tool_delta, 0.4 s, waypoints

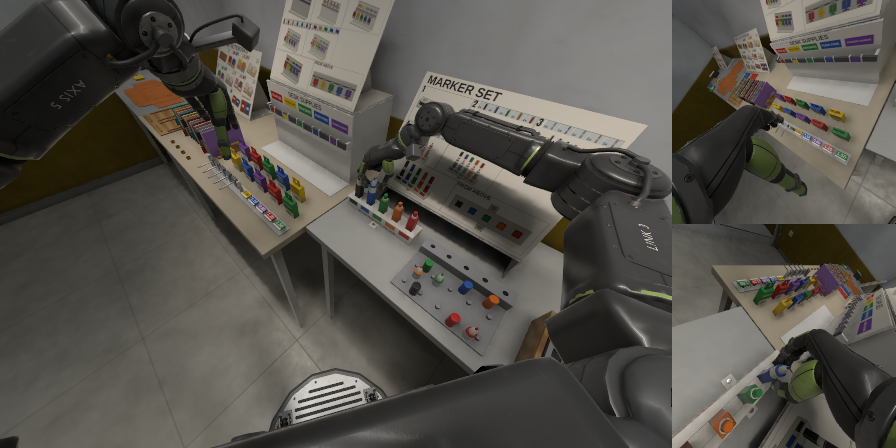R 110 410 508, 1 100 0, -92 1 40, 27, tips 15 26 124, 24 67 125, 6 68 125, -10 40 66, -21 39 59. L -212 222 420, 0 100 0, 22 0 -98, 96, tips 15 12 123, 21 -106 124, 4 -106 125, -13 -107 122, -28 -104 102. Base. Camera 523, 0 75 66, 100 0 0

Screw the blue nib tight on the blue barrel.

R499500501499499415493t500505500i500496500m500495500r500500499l500500499 L499499501
